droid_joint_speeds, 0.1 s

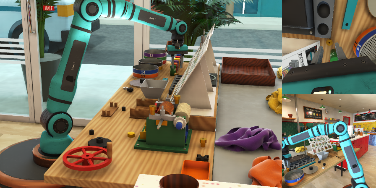R joints -36 14 94 0 72 -69, 647 427 852, 0 -1 -100, -97 -26 0, 39. Base. Camera 762 -1933 1414, -13 95 -30, 99 14 1

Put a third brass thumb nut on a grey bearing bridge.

[0.00, 0.00, 0.00, 0.00, 0.00, 0.00, 0.65, 0.000, 0.000, 0.00]
